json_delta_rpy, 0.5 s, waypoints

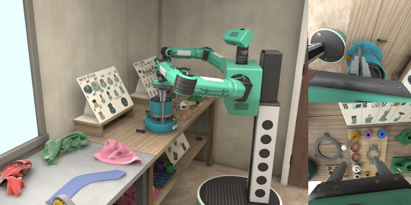R 566 -373 998, 0 0 -100, -14 -99 0, 79. L 515 179 1002, 0 1 -100, 98 -21 0, 7. Base. Camera 256 2037 1570, 16 -94 -30, -99 -17 0

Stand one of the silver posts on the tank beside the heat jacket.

{"right": {"position": {"x": -0.3, "y": 1.3, "z": 0.9}, "grip": 0.68}, "left": {"position": {"x": 0.1, "y": -0.4, "z": -6.8}, "rotation": {"roll": 0.1, "pitch": 0.0, "yaw": 0.0}, "grip": 0.16}, "base": {"forward": 0.1, "left": 0.0, "turn_left": 0.0}}
